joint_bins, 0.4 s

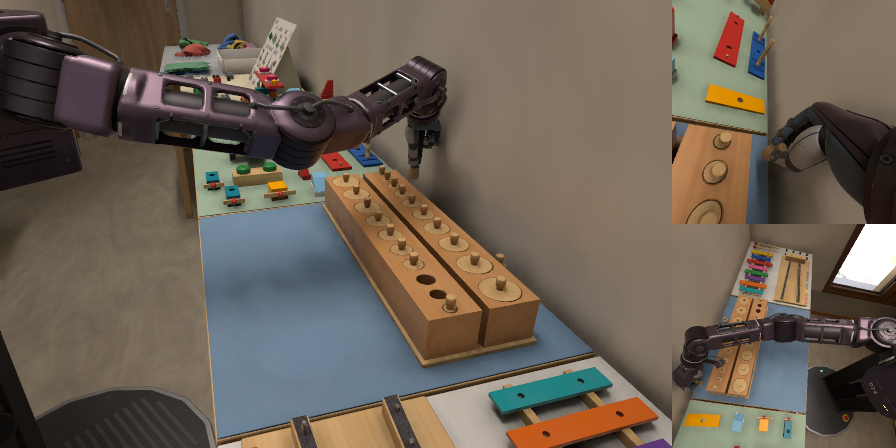R joints 68 34 -39 47 69 -70 -32, 662 -287 92, 0 0 -100, 87 50 0, 6, tips 13 28 104, 20 46 105, 6 48 105, -8 34 51, -18 34 46. Torso joints 543. Base. Camera -116 -827 423, 64 62 -45, 70 -72 -1

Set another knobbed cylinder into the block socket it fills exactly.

120 193 104 209 156 127 185 0 128 130 128 128 128 128 128 128 128 128 129 127 127 128 127 128 128 128 128
